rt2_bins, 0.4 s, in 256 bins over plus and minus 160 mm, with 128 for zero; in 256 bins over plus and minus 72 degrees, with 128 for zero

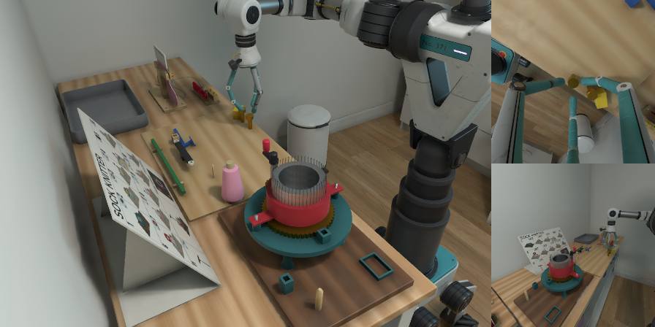R 300 -479 88, 0 0 -100, 0 -100 0, 37, tips 0 -25 199, 21 12 200, -22 13 199. Base. Camera 863 452 648, -41 -70 -58, -85 53 -5

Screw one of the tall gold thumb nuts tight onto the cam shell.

0 128 129 115 127 128 128 201 128 128 128 128 128 128 128 128 128 128 128 128
